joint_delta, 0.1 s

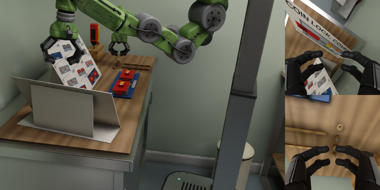R joints -4 16 56 41 116 140 105, 610 -200 79, 6 -16 -99, 93 37 0, 13, tips 18 -15 131, 18 14 131, -18 14 131, -18 -14 131. L joints 39 39 70 14 118 151 -61, 522 558 265, 11 9 -99, 75 65 14, 45, tips 18 31 131, 18 -30 131, -18 -30 131, -18 29 130. Torso joints 742. Base. Camera -54 1448 621, 26 -87 -41, -95 -32 6

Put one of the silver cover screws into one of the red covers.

R547554426500541424497501t500500500i500500500m500500500r500499500 L500500500500500500500499t500499500i500500500m500501499r500500500 B500500500
